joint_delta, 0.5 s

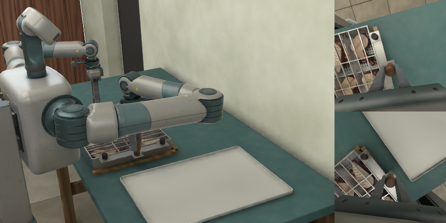R joints 87 14 -88 129 -92 93 167, 386 6 95, 0 0 -100, -80 -61 0, 33. L joints 97 85 -98 113 -90 88 -165, 454 539 94, -1 0 -100, 22 98 -1, 33. Torso joints 778. Base. Camera -307 -1420 929, 46 79 -40, 85 -53 -5

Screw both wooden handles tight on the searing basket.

R501500501499502501509517 L500499500503496503494517 B500500500
